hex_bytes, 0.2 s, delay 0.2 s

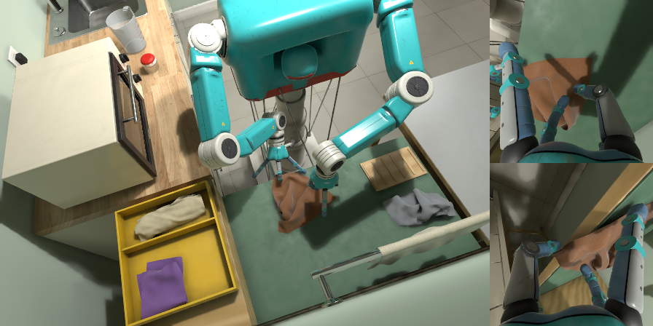R -5 1018 471, 4 75 -66, 4 -67 -75, 45, tips 0 -29 123, 92 0 112, 0 29 123, -96 0 108. L 132 938 383, 0 100 -1, 100 0 -5, 13, tips 0 13 123, 90 0 114, 0 -13 123, -95 0 110. Base. Camera 1773, -12 88 46, 99 14 0

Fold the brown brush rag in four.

8027FA7F3800800800BA280081D8008008008008007E7800800800800800800800800800800E4C800800800800800800800800800800800800800800800
